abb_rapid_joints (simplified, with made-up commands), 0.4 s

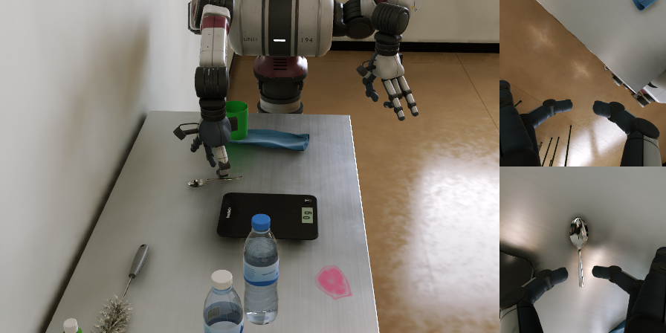R joints 129 -13 -9 42 14 -74 157, 742 -137 934, -1 0 -100, -89 -45 1, 33, tips 0 -30 129, 23 103 129, 0 21 131, -23 103 129. L joints 170 40 26 115 -50 -66 74, 500 280 1008, -1 -1 -100, -81 -58 1, 27, tips 0 23 129, 23 -102 129, 0 -22 130, -23 -103 129. Torso joints 137. Camera 2088 52 1748, -86 -7 -51, -7 100 -1
T_ROB_R: MoveAbsJ [129.3,-13.3,-9.1,41.6,14.5,-74.0,157.5], v10, fine, tool0;
T_ROB_R: g_MoveTo 32.7;
T_ROB_R: Set_thumb [0.0,-29.8,128.8];
T_ROB_R: Set_index [23.0,103.1,128.7];
T_ROB_R: Set_middle [0.0,20.6,130.6];
T_ROB_R: Set_ring [-23.0,102.9,129.0];
T_ROB_L: MoveAbsJ [169.6,39.7,26.1,114.7,-49.9,-66.2,74.3], v10, fine, tool0;
T_ROB_L: g_MoveTo 27.5;
T_ROB_L: Set_thumb [0.0,23.4,128.6];
T_ROB_L: Set_index [23.0,-102.3,129.3];
T_ROB_L: Set_middle [0.0,-21.8,130.3];
T_ROB_L: Set_ring [-23.0,-102.9,128.7];
Set_torso [137.2];

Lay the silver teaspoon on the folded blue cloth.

T_ROB_R: MoveAbsJ [126.9,-12.9,-9.4,37.5,14.1,-75.7,157.4], v50, fine, tool0;
T_ROB_R: g_MoveTo 22.1;
T_ROB_R: Set_thumb [0.0,-22.8,127.8];
T_ROB_R: Set_index [23.0,101.1,129.7];
T_ROB_R: Set_middle [0.0,15.5,128.6];
T_ROB_R: Set_ring [-23.0,102.0,129.4];
T_ROB_L: g_MoveTo 27.8;
T_ROB_L: Set_thumb [0.0,23.3,128.6];
T_ROB_L: Set_index [23.0,-102.1,129.6];
T_ROB_L: Set_middle [0.0,-21.9,130.2];
T_ROB_L: Set_ring [-23.0,-102.8,128.7];
